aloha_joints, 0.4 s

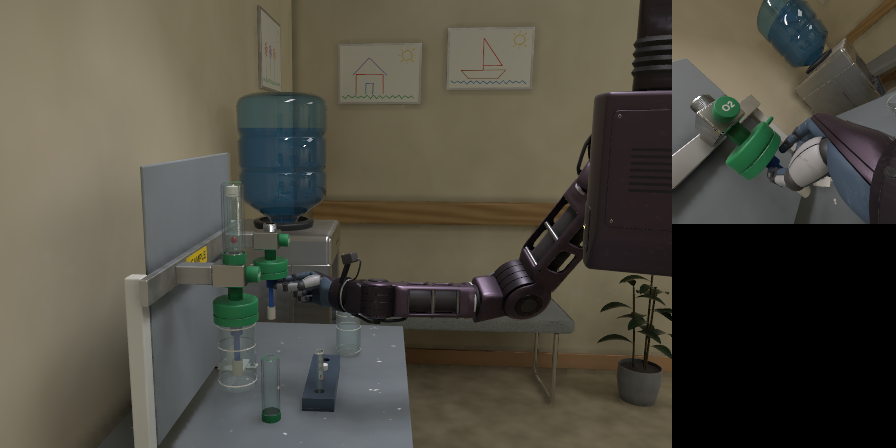R joints 27 12 -37 77 122 40 -9, 661 -80 221, 87 49 -4, 49 -87 0, 12, tips 13 23 104, 13 59 106, 5 37 63, -8 34 55, -18 33 50. Torso joints 742. Base. Camera 101 848 519, 42 -89 -16, -90 -43 0
[0.479, 0.211, -0.652, 1.343, 2.131, 0.695, -0.149, 0.15, 0.013, 0.023, 0.104, 0.013, 0.059, 0.106, 0.005, 0.037, 0.063, -0.008, 0.034, 0.055, -0.018, 0.033, 0.050, 0.742, 0.000, 0.000, 0.000]

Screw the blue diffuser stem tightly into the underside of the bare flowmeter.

[0.533, 0.030, -0.613, 1.186, 1.996, 0.940, -0.141, 0.07, 0.013, 0.026, 0.104, 0.013, 0.052, 0.105, 0.006, 0.037, 0.062, -0.008, 0.034, 0.055, -0.018, 0.033, 0.049, 0.742, 0.000, 0.000, 0.000]
